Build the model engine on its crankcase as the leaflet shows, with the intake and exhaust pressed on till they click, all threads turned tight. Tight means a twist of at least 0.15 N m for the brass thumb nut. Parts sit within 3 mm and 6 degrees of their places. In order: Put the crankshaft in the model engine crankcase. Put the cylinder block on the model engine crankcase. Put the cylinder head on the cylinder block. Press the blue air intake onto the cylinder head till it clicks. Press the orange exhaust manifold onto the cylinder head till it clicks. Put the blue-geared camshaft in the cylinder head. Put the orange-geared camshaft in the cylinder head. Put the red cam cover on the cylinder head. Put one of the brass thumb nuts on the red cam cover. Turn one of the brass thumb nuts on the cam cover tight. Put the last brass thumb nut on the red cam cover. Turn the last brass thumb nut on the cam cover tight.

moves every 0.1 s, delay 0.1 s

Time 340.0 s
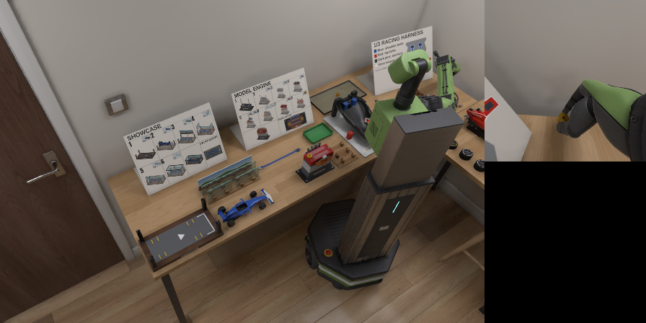C550 R800839699510590543596480519009t515529624i515562625m507544563r490543556e756816601

R495447496521484483500
R474453498519478486500
R457462499515474490500
R444473499509473494500
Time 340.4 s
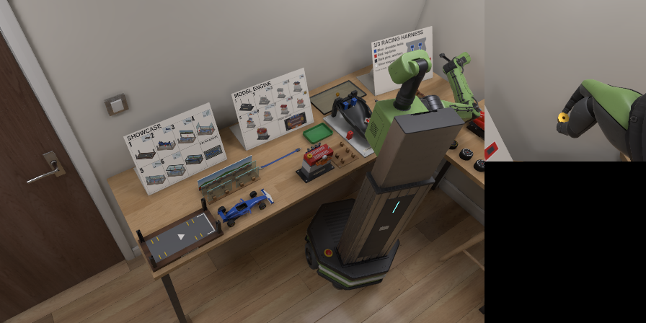C550 R799816698516567572582450528009t515529624i515562625m507544563r490543556e773810583

R436485497504473496500
R436496495501475499500
R458501495500484500500
hold
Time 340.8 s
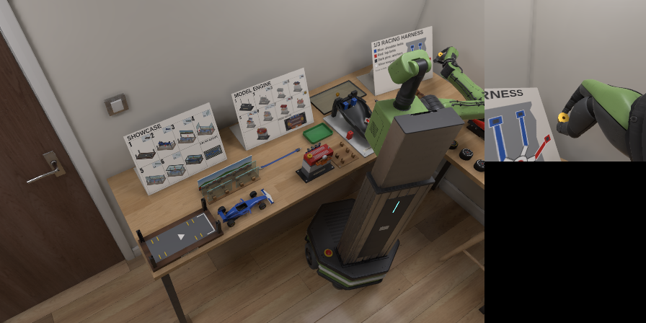C550 R772808697490560579562442552009t515529624i515562625m507544563r490543556e781796575

R500500500
hold
hold
hold
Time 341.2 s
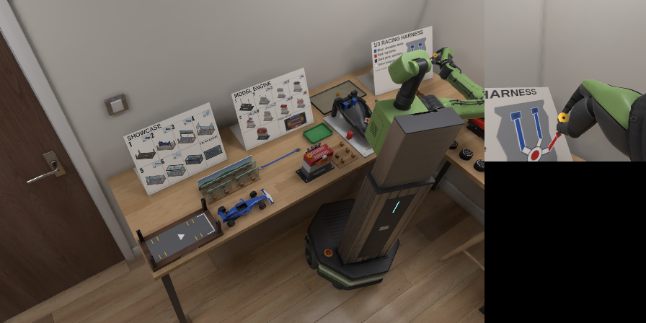C550 R768808696486560579560442555009t515529624i515562625m507544563r490543556e782795574

hold
R501500500
hold
R501500499
hold
